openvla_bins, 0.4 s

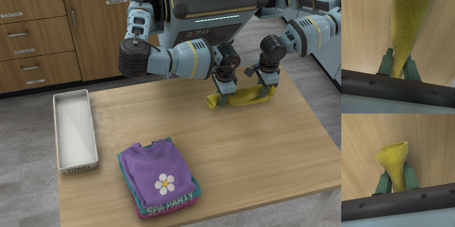R 185 -48 1372, 0 66 75, -25 -73 64, 23. L 342 -82 1402, -2 66 75, -24 -73 64, 22. Base. Camera 1828, 1 -66 -75

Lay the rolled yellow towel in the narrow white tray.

128 126 124 128 128 128 52 128 125 125 128 128 128 50 128 128 128
